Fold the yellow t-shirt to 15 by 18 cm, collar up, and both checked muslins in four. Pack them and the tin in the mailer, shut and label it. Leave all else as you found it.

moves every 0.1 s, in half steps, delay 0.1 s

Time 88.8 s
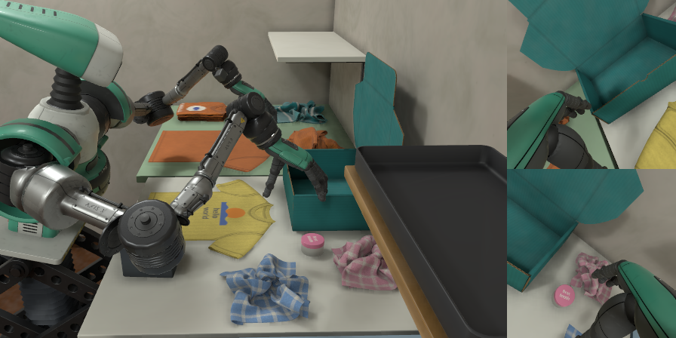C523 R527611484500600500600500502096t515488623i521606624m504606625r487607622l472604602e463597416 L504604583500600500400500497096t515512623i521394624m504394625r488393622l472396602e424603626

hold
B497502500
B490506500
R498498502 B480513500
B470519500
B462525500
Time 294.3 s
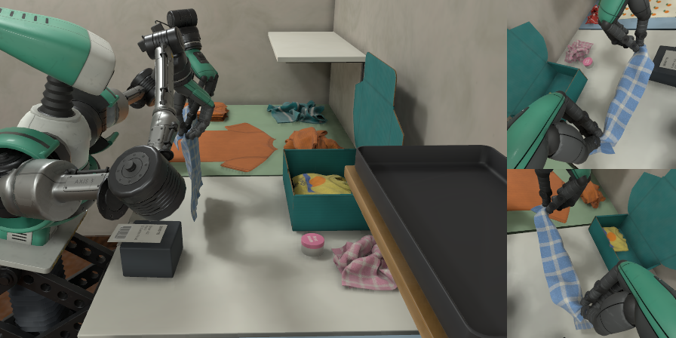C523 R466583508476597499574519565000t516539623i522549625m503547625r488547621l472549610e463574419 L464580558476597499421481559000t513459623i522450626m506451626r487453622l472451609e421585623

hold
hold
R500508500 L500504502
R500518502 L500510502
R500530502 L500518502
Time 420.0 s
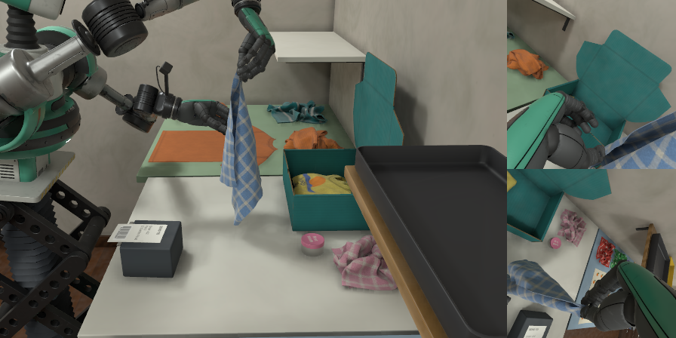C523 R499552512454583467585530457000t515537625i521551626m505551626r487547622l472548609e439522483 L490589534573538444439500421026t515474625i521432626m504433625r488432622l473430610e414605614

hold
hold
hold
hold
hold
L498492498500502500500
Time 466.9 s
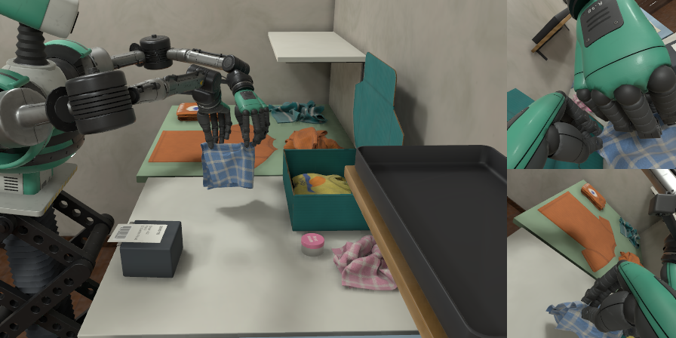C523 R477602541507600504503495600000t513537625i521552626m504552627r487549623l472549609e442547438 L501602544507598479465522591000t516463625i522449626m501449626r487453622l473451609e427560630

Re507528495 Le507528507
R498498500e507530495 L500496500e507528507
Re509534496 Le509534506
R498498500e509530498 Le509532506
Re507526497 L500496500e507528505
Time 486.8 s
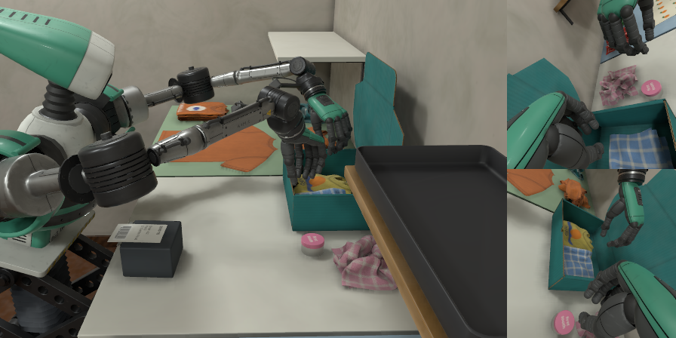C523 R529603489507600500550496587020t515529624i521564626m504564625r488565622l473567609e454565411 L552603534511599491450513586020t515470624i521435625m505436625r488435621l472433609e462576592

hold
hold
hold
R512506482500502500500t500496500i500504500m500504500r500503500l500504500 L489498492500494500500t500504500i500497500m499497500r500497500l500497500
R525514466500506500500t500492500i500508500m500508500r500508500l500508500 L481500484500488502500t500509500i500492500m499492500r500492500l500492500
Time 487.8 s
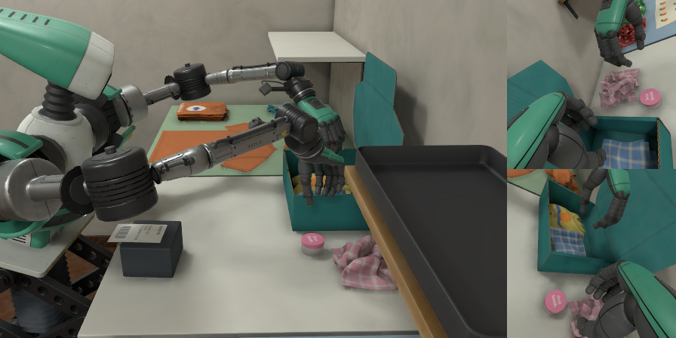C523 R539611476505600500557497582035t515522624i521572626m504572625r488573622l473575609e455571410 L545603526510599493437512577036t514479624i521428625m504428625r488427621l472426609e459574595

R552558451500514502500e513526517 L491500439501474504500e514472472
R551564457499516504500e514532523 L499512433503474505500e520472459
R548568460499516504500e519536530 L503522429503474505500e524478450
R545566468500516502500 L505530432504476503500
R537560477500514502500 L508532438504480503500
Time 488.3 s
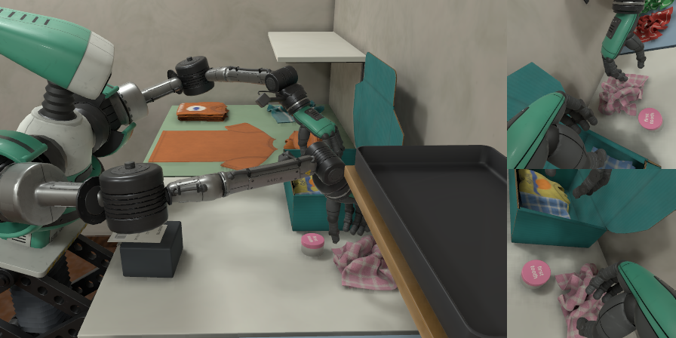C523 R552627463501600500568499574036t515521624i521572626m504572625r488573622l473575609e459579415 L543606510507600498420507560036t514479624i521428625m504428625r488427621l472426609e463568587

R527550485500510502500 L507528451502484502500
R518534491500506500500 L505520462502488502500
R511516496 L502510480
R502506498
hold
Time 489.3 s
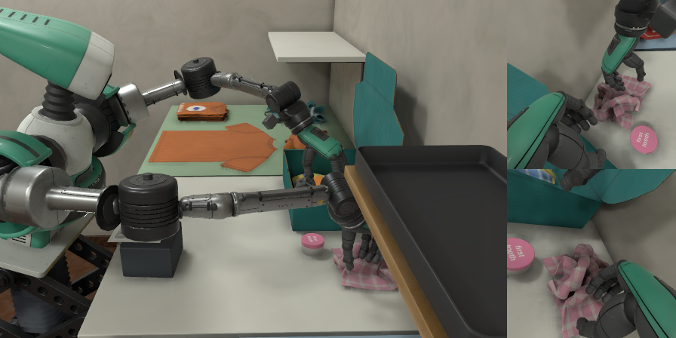C523 R559639459500600500574500568036t515521624i521572626m504572625r488573622l473575609e462586422 L545612498505600500413504549036t514479624i521428625m504428625r488427621l472426609e468568576

R500502492500516500500t500501500i500499500
R498506487500524500500t500504500i500498500
R498512487500532500500t500499500i500501500
R498518489500536500500e492478480
R500520492500534500500i500501500
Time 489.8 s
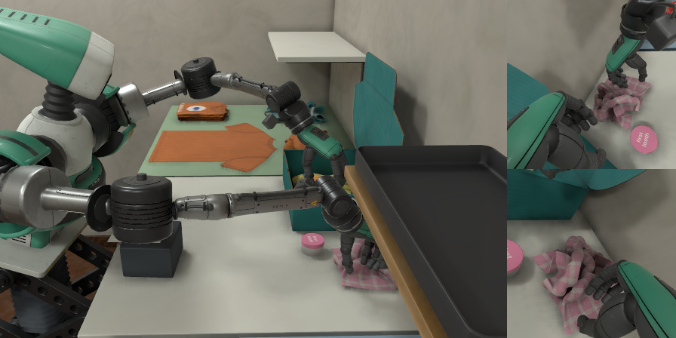C523 R559641456500600500586500552032t515524624i521570626m504571625r488571622l473574609e460584417 L545612498505600500413504549036t514479624i521428625m504428625r488427621l472426609e468568576

R499524496500532500500
R498526498500530500500
R500524500500522500500
R500518500500514500500
R500510500500508500500
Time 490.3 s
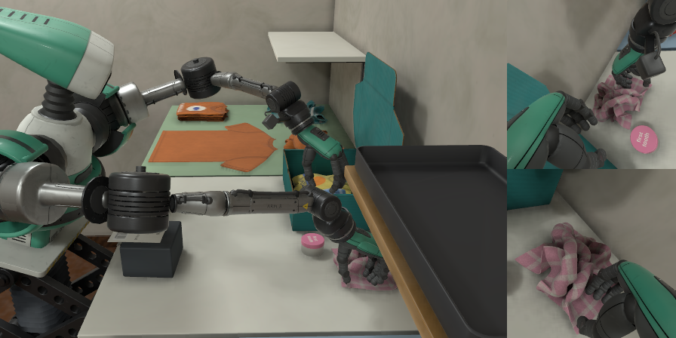C523 R559646456500600501595500530033t515523624i521571626m504571625r488571622l473574609e459581416 L545612498505600500413504549036t514479624i521428625m504428625r488427621l472426609e468567576

hold
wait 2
Rt500504500i500494500m500495500r500495500l500496500
hold
Rt500504500i500494500r500495500l500496500
Rt500504500i500494500m500495500r500495500l500495500
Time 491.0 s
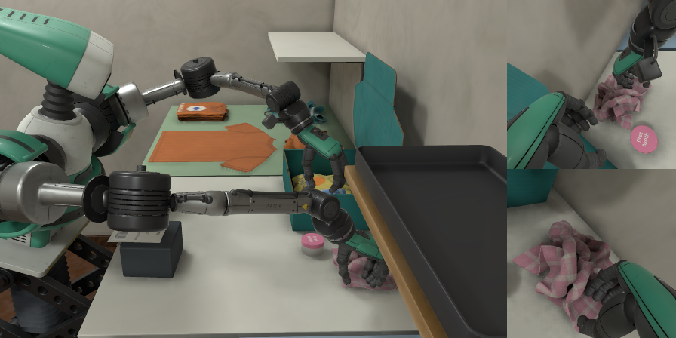C523 R559647456500600501596500527027t515525624i521567626m504568625r488567622l473571609e459580416 L545612498505600500413504549036t514479624i521428625m504428625r488427621l472426609e468567576

Rt500504500i500494500r500495500l500495500
Ri500494500m500495500r500495500l500495500
Rt500504500i500494500m500495500r500495500l500494500
Rt500504500i500494500m500495500r500495500l500494500
Rt500504500i500494500m500495500r500495500l500494500
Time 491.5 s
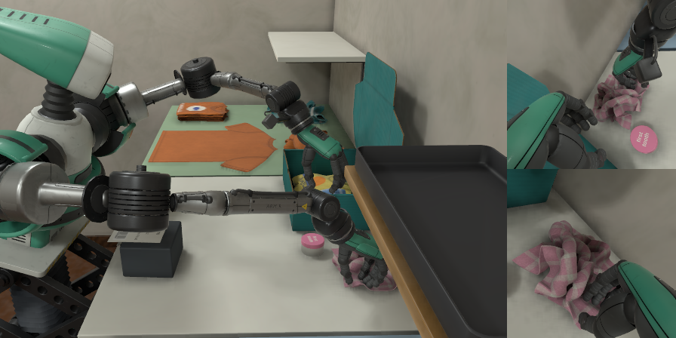C523 R559647456500600501596500527016t515529624i521559626m504561625r488560622l472564609e459580416 L545612498505600500413504549036t514479624i521428625m504428625r488427621l472426609e468567576

Rt500505500i500493499m500495500r500494500l500494500
Rt500505500i500493499m500495500r500494500l500494500
Rt500505500i500494499m500495500r500494500l500494500
Rt500506500i500495499m500495500r500494500l500494500
Rt500507500m500495500r500495500l500494500
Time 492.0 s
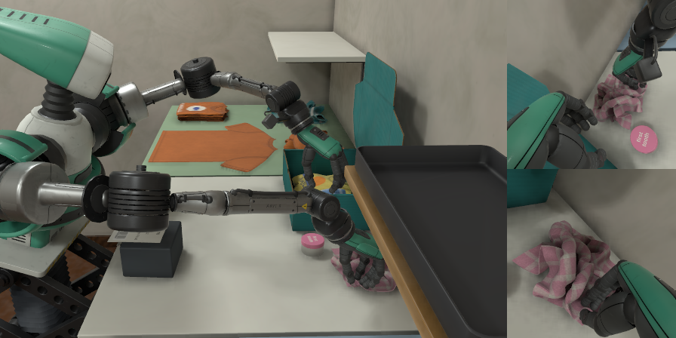C523 R559647456500600501596500527003t515534625i521550626m504554625r487552622l472554610e459580416 L545612498505600500413504549036t514479624i521428625m504428625r488427621l472426609e468567576

Rt500507499m500494499
Rt500508499m500495499
Rt501512496i499494498
Rt503526489i498487494m501494496
Rt505538480i497481490m501490494
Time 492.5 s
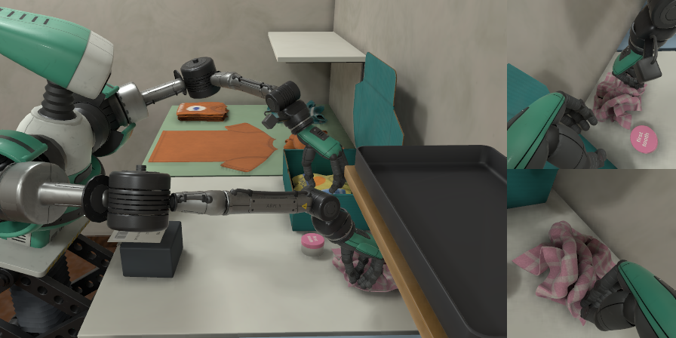C523 R559647456500600501596499527000t515538625i521548625m504549626r487547622l472549610e459580416 L545612498505600500413504549036t514479624i521428625m504428625r488427621l472426609e468567576

Rt506538478i497479488m501489493
Rt508535480
Rt508532481i497479489
Ri497480489
hold
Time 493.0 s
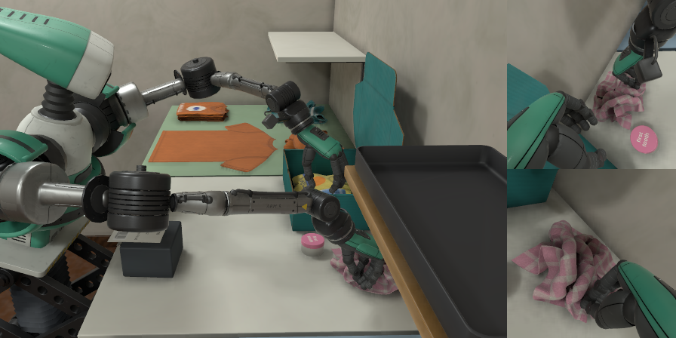C523 R559647456500600501596499527000t513548622i522547624m506550626r487547622l472548610e459580416 L545612498505600500413504549036t514479624i521428625m504428625r488427621l472426609e468567576

hold
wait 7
R498496500 L505506495500496502500
R498490498 L511514488500492502500
R498480491 L514522482499490504500
R499474485 L518526479499488506500
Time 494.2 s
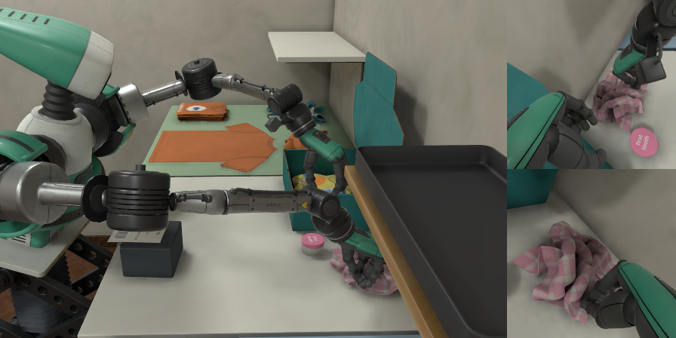C523 R559646455500600500596500527000t513548622i521547624m506550626r487547622l472548610e459580416 L546614497504600500411503546036t514479624i521428625m504428625r488427621l472426609e468568575

R498476481500498500500i497480489 L519530477501486506500
R496482477 L519530477501484504500
R494488468500496500500 L520530481500484502500
R493490462500494500500t503506498i499497499m498497498r500504500l500503500 L518528483500486500500e509504465
R493494460500494500500l500504500e490498478 L515524485500488498500
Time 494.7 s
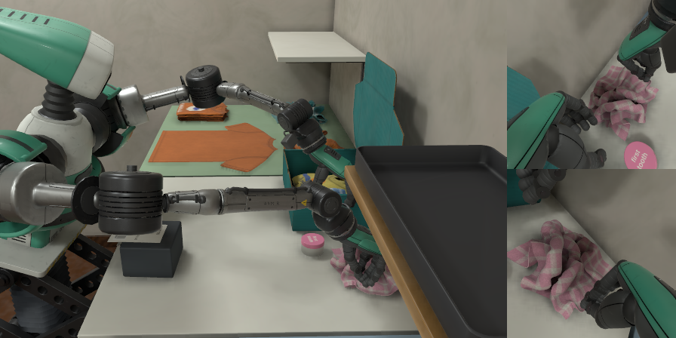C523 R558641449500600500596500529000t513547622i521547624m506550626r487547622l472549610e457578411 L551622491499600500406499534036t514479624i521428625m504428625r488427621l472426609e472571565

R494496458500494500500t503505498i499497498 L513520486500488498500
R494494458500494500500t503506498 L512516488498490500500
R493498460t503504498i500497498m500498498 L510516492500490500500
R495498462500496500500t502501499i501500500m500499499 L509514494500492500500
R494500466t502498500i501502501m499500500 L505510495500492500500
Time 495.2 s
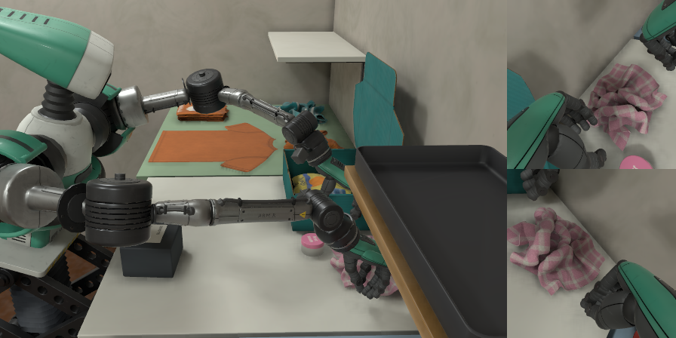C523 R556640439500600500594500533000t512545623i521548625m504551626r487551622l472552610e454579405 L554626488500600500403500526036t514479624i521428625m504428625r488427621l472426609e473572558

R495498473500498500500 L505506497
R496498481t501499500 L502502498500496498500
hold
R498500498 L500500500
hold
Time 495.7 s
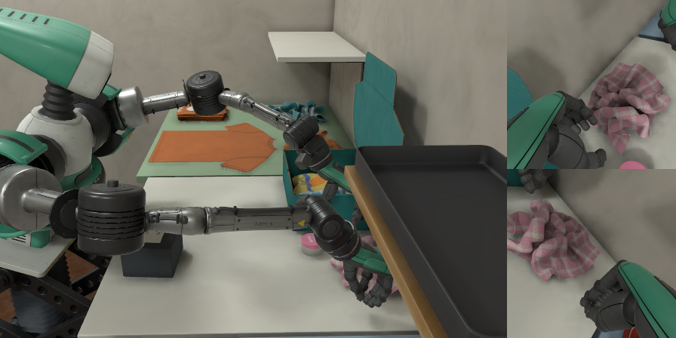C523 R555640433500600500594500535000t512544622i522550625m503551626r487551622l472552610e452580402 L555628488500600500402500521036t514479624i521428625m504428625r488427621l472426609e473573556

hold
Rm501499499
hold
R500500502
hold
Ri500501500
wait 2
R500494508500498500500t501497500i501505501m500502500r500503500l500503500 L498498502500504500500
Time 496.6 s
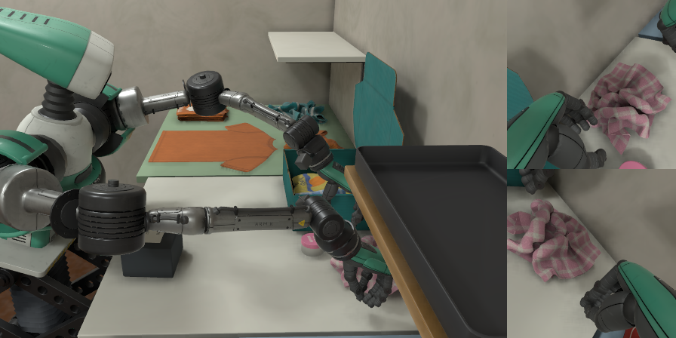C523 R555640433500600500594500535000t512544622i522548625m504551626r487551622l472552610e453580402 L555628488500600500402500521036t514479624i521428625m504428625r488427621l472426609e474573556

R501488518t500486501i502515503m499513502r500508500l499509501 L497498504500508500500
R503484529t500474501i503525503m498526503r500520501l498521501 L495500505500512500500
R505484536t501473501i502528501m500526501r500522500l501523500 L495500507500516500500
R507488538500498500500t501482500i500520499m501516498r500515499l501515499e510488522 L495500507500518500500
R507492540i498512498r500510499l502509499 L495498507500518500500
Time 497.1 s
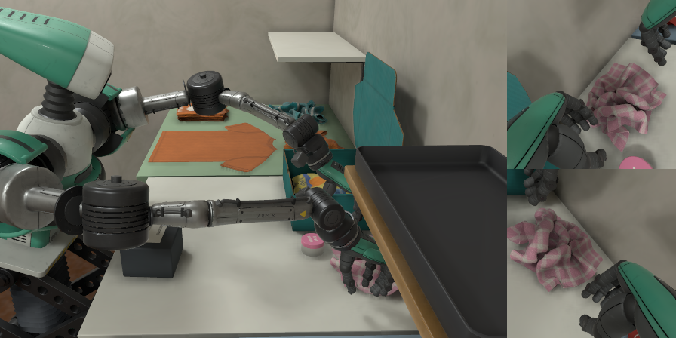C523 R556638437500600500593500536025t512526624i524564628m502568628r487564623l470566611e454579405 L555628488500600500404500528036t514479624i521428625m504428625r488427621l472426609e473574558

R507496538t501498500i498504498l501504499 L495500507500518500500
R507498538t501500501i498501499r500504500 L495498505500518500500
R509504540500498498500 L495500507500514502500
R509512540i499499500m500499500l500501500 L495498507500510502500
R509518538500498498500t501502500 L495498505500508500500
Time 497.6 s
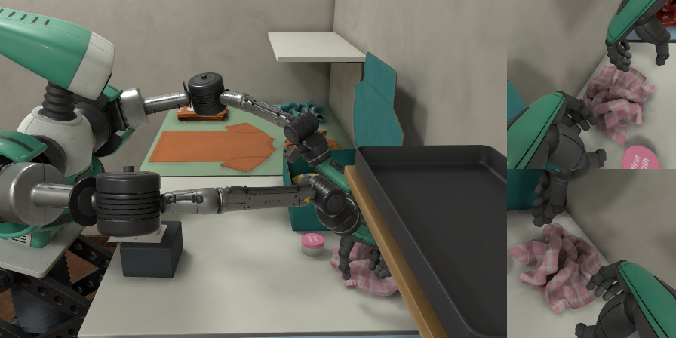C523 R558637447500600500593500537050t514514624i522579626m504579626r487578622l473580609e457578411 L554628490500600501410500543036t514479624i521428625m504428625r488427621l472426609e473575563

R508518532501498496500t501501500 L497500504500508500500
R506516523
R503512515 L498500502500502500500
R502506509
hold
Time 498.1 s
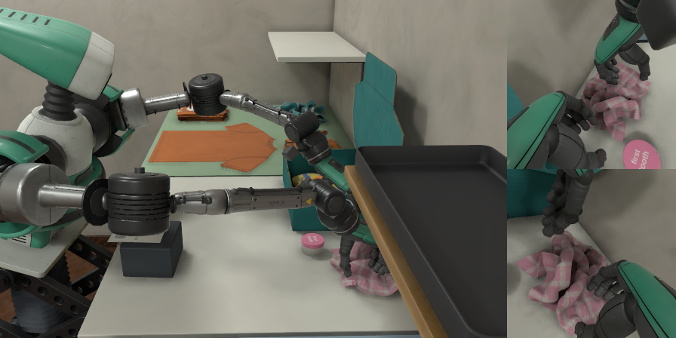C523 R560642456502600501592498538048t515515624i521578626m504578626r487578622l473580609e459581416 L553629491500600500413500548036t514479624i521428625m504428625r488427621l472426609e473576564

L500498500
hold
R498500500
R498506500
R500514500
R500520500
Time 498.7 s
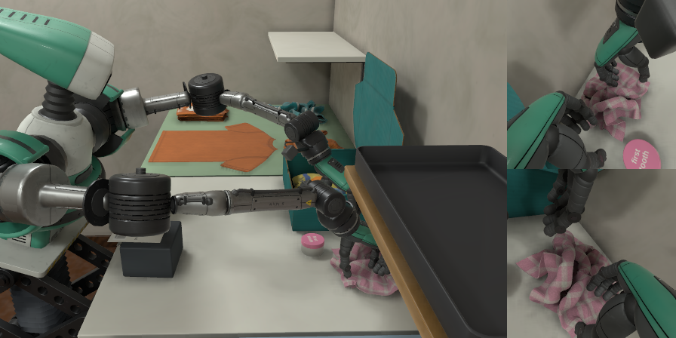C523 R560643457502600501592497538048t515515624i521578626m504578626r487578622l473580609e460581416 L553628491500600500413500548036t514479624i521428625m504428625r488427621l472426609e473576564

R500518500
R500516500
R500516500
R498512500
hold
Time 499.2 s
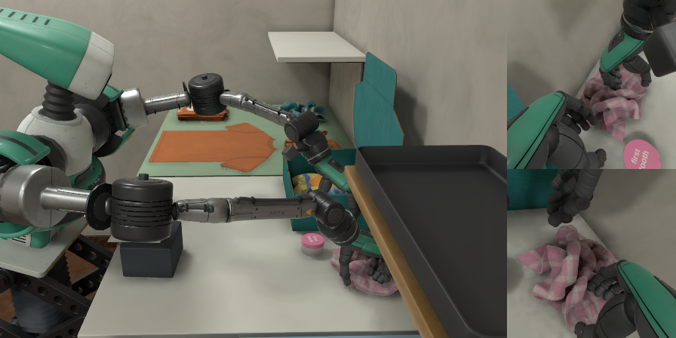C523 R561647457502600501592497538048t515515624i521578626m504578626r487578622l473580609e460584416 L553628491500600500413500548036t514479624i521428625m504428625r488427621l472426609e473576564

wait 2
Rt500504500i500494500m500495500r500495500l500496500
R500506500
Rm500494500r500495500l500496500
Rt500504500i500494500m500494500r500495500l500496500
Rt500504500i500494500m500494500r500495500l500496500
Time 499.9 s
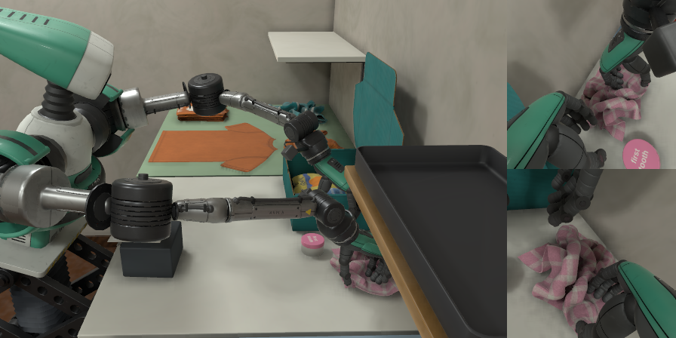C523 R560647457502600501592498538040t515518624i521573626m504573626r487574622l473577609e460584417 L553628491500600500413500548036t514479624i521428625m504428625r488427621l472426609e473576564

Ri500494500m500494500r500495500l500496500
Rt501505500i500494500m500494500r500495500l500495500
Ri500494500m500494500r500495500l500495500
Rt501505500i500494500m500494500r500495500l500495500
Rt500505500i500494500m500494500r500495500l500495500
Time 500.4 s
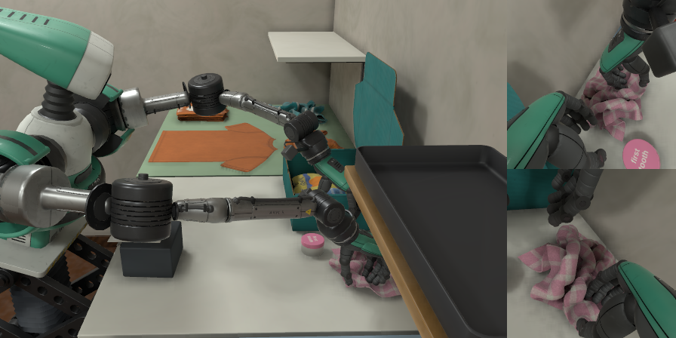C523 R560647457502600501592498538029t515520624i521565626m504565626r487567622l472571609e460584417 L553628491500600500413500548036t514479624i521428625m504428625r488427621l472426609e473576564

Rt500505500i500494500m500494500r500495500l500495500
Rt500505500i500493500m500494500r500495500l500495500
Rt500506500i500493499m500494499r500495500l500494500
Rt500506500i500493499m500494499r500495500l500495500
Rt501507500i500493499m500494500r500495500l500494500
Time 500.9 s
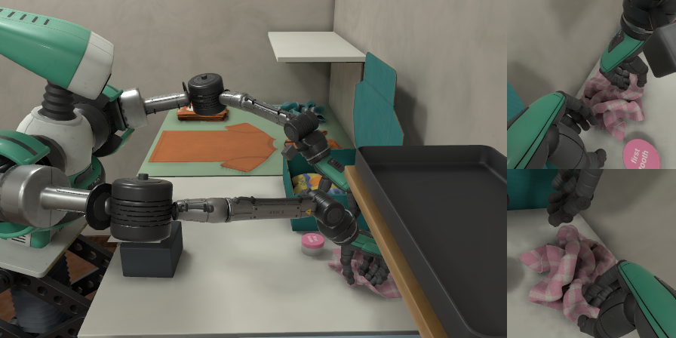C523 R560647457502600501592498538014t514525625i521555626m504555626r487559622l472562609e460584417 L553628491500600500413500548036t514479624i521428625m504428625r488427621l472426609e473576564

Rt501503500m500495500r500494500l500494500
Ri499493498m501494499r500494500l500494500
Rt502521495i498489496m501494497r500493500l500492500
Rt504535487i497482492m501492495
Rt505543480i497480490m501491494
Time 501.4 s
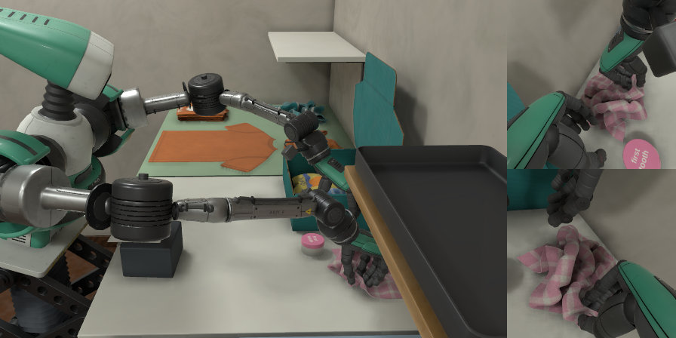C523 R560647457502600501592498538005t515528625i521548625m504548625r487550622l472553610e460584417 L553628491500600500413500548036t514479624i521428625m504428625r488427621l472426609e473576564

Rm501489494
Rt505539481i496479489m501488493
Rm499486493
Rt505539480i496478488
Ri497477488
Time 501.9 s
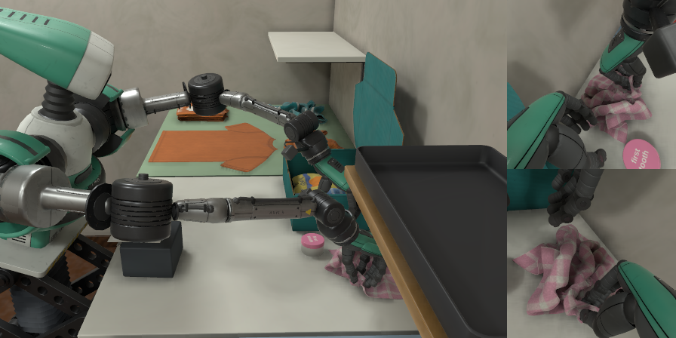C523 R560647457502600501592497538001t515533624i521549625m504551626r487547622l472549609e460584417 L553628491500600500413500548036t514479624i521428625m504428625r488427621l472426609e473576564

hold
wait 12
R499498494e498492498 L502502498
R498488489e497488493 L505504497500498500500
R498478481e494488487 L505506493500496500500
R499470475e493488484 L507506493500494500500
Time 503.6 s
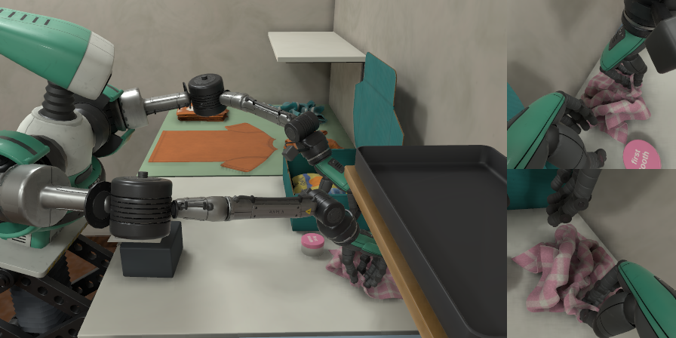C523 R560646456502600501592498538001t515533624i521549625m506550626r487547622l472549609e460583416 L553629491500600500412500548036t514479624i521428625m504428625r488427621l472426609e473576564

R496474467e493488482 L507508493500492500500
R495484462500502502500 L509510494500490500500
R496490458 L510510492500490500500
R496492458500502502500 L509508494500490500500
R494494458500502502500 L507506493500490498500
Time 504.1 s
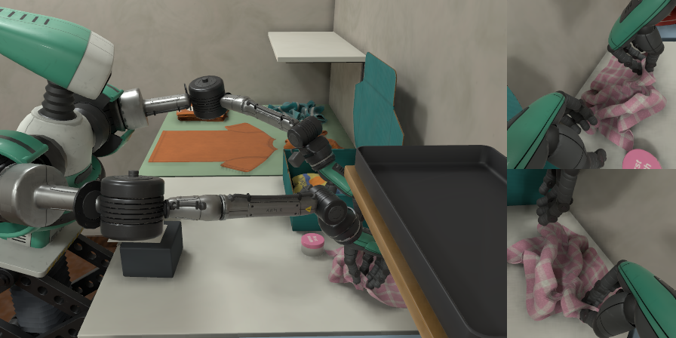C523 R560641447502600501593498537001t515533624i521549625m506550626r487547622l472549609e457581411 L555631489499600500409499541036t514479624i521428625m504428625r488427621l472426609e474577560

R494494458500502502500 L507506495500490498500
R495496460500502502500 L507506495500492500500
R497498465 L507506497500494500500
R495500473 L504504499500496500500
R496500481 L502504500500498500500
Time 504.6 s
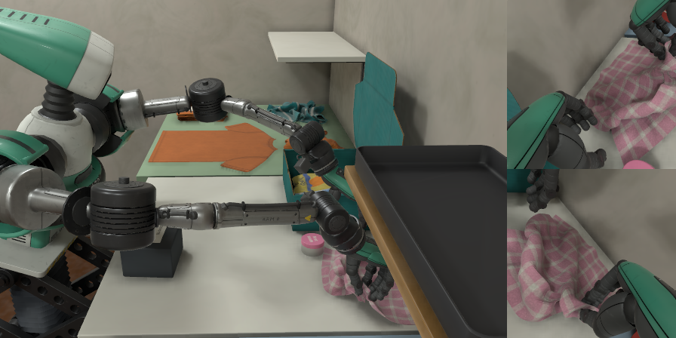C523 R558640437500600500593500536001t515533624i521549625m506550626r487547622l472549609e455581406 L558633488500600500406500534036t514479624i521428625m504428625r488427621l472426609e474578556

R498500491
L500500500
hold
hold
R500498500500502500500
hold
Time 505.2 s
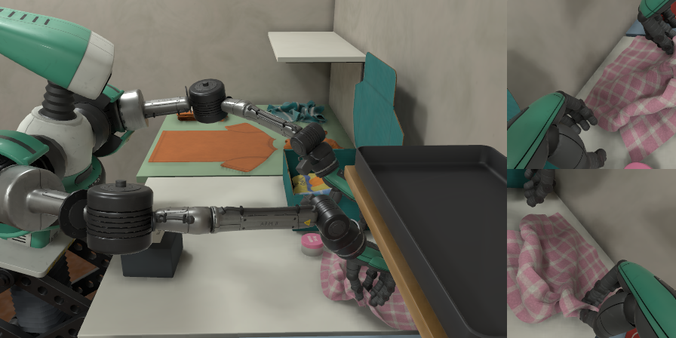C523 R558640434500600500593500536001t515533624i521549625m506550626r487547622l472549609e454582405 L558633488500600500406500533036t514479624i521428625m504428625r488427621l472426609e474578555

R497490495
R496482491
R493470484
R491464482e490478488
R489460482 Le498492500
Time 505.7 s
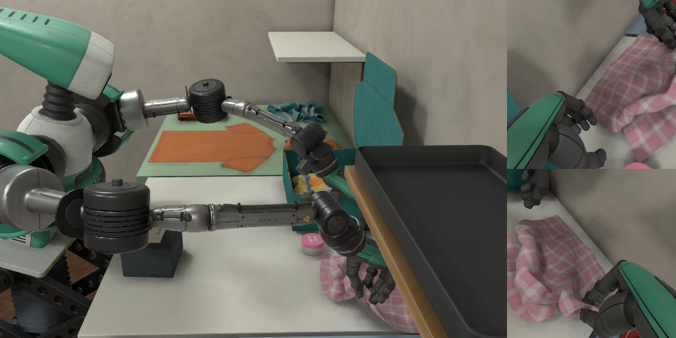C523 R557637432500600500594500535001t515533624i521549625m506550626r487547622l472549609e453580404 L558633488500600500406500534036t514479624i521428625m504428625r488427621l472426609e474578555

R489458482
R491458484504500501500
R491458484510500502500
R489460484512498502500
R489458486512498500500
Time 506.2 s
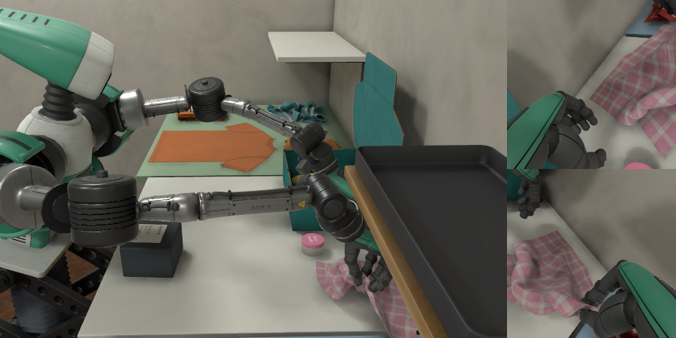C523 R555627428500600503594499535001t515533624i521549625m506550626r487547622l472549609e450576400 L558633488500600500406500534036t514479624i521428625m504428625r488427621l472426609e474577555

R488460488512500500500
R492460488510502500500
R496460487508502500500
R501458486507502497500
R500500498500500500500
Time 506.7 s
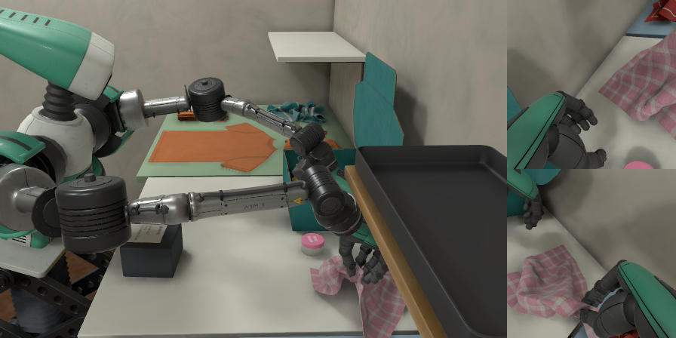C523 R551621427497599511593499536001t515533624i521549625m506550626r487547622l472549609e448576397 L558633488500600500406500533036t514479624i521428625m504428625r488427621l472426609e474577556

hold
hold
hold
hold
R501514504494502497500
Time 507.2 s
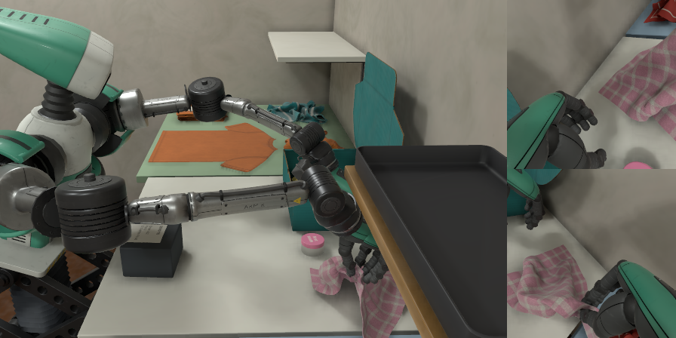C523 R551621427497599511593499536001t515533624i521549625m506550626r487547622l472549609e448576397 L558633488500600500406500534036t514479624i521428625m504428625r488427621l472426609e474577555

R500528512489502496500
R496536522485502495500
R496530520485502495500
R497516514
R499506506496500499500
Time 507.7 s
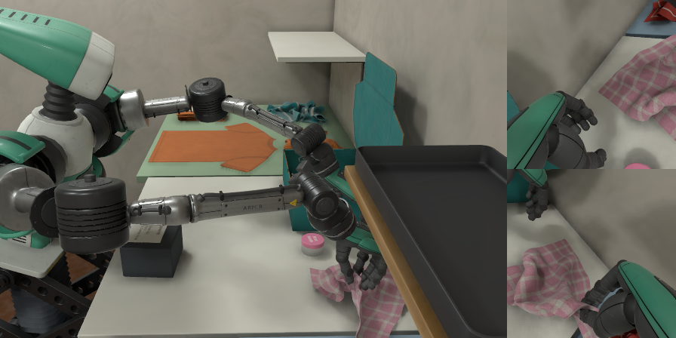C523 R551628429500600501594499535001t515533624i521549625m506550626r487547622l472549609e448575397 L558634488500600500406500534036t514479624i521428625m504428625r488427621l472426609e474577555

hold
hold
hold
hold
hold
hold
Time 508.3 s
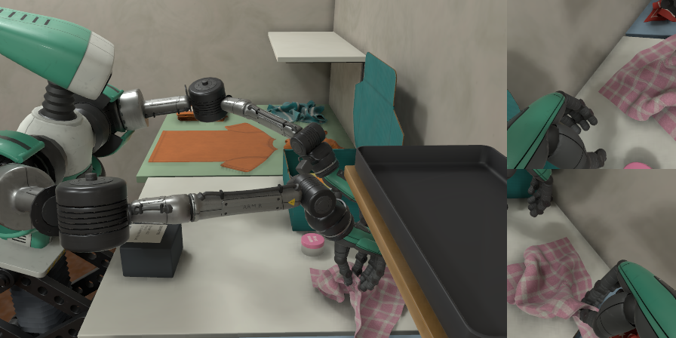C523 R551629430501600500594499535001t515533624i521549625m506550626r487547622l472549609e448575397 L558633488500600500406500534036t514479624i521428625m504428625r488427621l472426609e474577555

hold
L489498486498504498500t501495500i500504500m500505500r500504500l500504500
L477498469499510496500i500505500r500505500l500505500
L467500451497516493500t500495500i500505500m500505500r500505500l500505500
L459500439496520491500t500497500i500502500m500501500r500503500
L454502434494524491500t501489498i500505499m500503499
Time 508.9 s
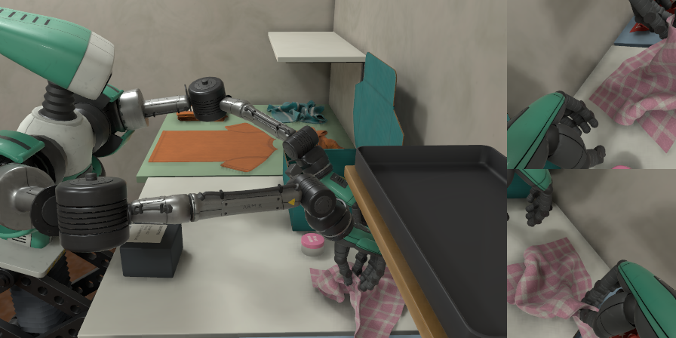C523 R551629430501600500594499535001t515533624i521549625m506550626r487547622l472549609e448575397 L553634480503600499409504541026t515474624i521433625m504433625r488432621l472430609e474577555

L455506438494526491500t500499500i500501500m500501500e500498498
L461518450494524491500t500493498i500505499m500503499
L469530461494520491500t499505501i500498500m500499500
L476534475495514493500
L485528485497508495500i500497501
